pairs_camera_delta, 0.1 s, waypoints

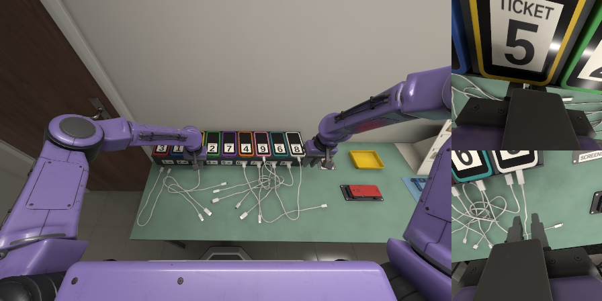R 335 51 684, 0 57 82, 100 1 -1, 18. L -129 69 809, 1 57 82, 100 0 -2, 15. Base. Head 0 55. Camera 1542, 0 -57 -82

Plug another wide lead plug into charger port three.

R: position x=+0 y=+0 z=+0 rotation rx=+0.6 ry=-0.2 rz=+0.0 | L: position x=-1 y=+1 z=-1 rotation rx=+0.0 ry=-0.5 rz=+0.3 grip=+10 | base forward=+0 left=+0 turn_left=+0.0 | head pan=+0.2 tilt=-0.1
